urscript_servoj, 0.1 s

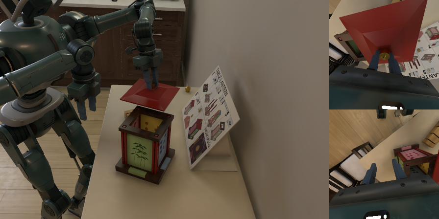R joints 105 41 -83 107 -73 102 -118, 411 -147 318, -1 1 -100, -13 99 2, 44. L joints 114 41 -99 105 -82 81 -132, 484 139 303, 26 -8 -96, 29 96 0, 25. Torso joints 413. Base. Camera 981 -742 895, -37 73 -57, 88 48 5
servoj([1.8379, 0.7083, -1.4503, 1.8679, -1.2735, 1.7769, -2.0630]) # right
rq_move(152) # right
servoj([1.9849, 0.7074, -1.7219, 1.8321, -1.4360, 1.4179, -2.3117]) # left
rq_move(197) # left
set_torso([0.413])
set_base([0.000, 0.000, 0.0000])

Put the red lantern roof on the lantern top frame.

servoj([1.8380, 0.7092, -1.4499, 1.8693, -1.2733, 1.7764, -2.0625]) # right
servoj([1.9765, 0.6760, -1.7164, 1.8061, -1.4355, 1.4152, -2.3166]) # left
rq_move(254) # left
set_base([0.000, 0.000, 0.0001])
